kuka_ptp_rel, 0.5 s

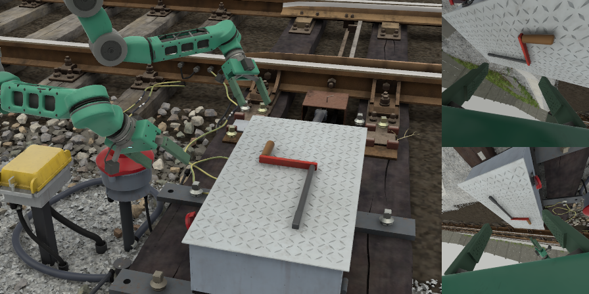R joints 19 -56 46 108 72 -101 109, 337 -186 677, 41 54 -73, -91 21 -35, 104. L joints 38 -21 28 86 82 -106 151, 426 338 616, 53 -53 -66, 51 82 -25, 104. Torso joints 114. Base. Camera 773 -1227 1305, -25 85 -47, 96 28 -1

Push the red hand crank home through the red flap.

R: PTP_REL {A1 0.07, A2 -0.28, A3 0.52, A4 0.32, A5 0.27, A6 -0.65, A7 0.61}
L: PTP_REL {A1 0.00, A2 0.12, A3 -0.25, A4 0.77, A5 0.28, A6 -0.61, A7 0.78}
SET_torso({t1 -10.8})
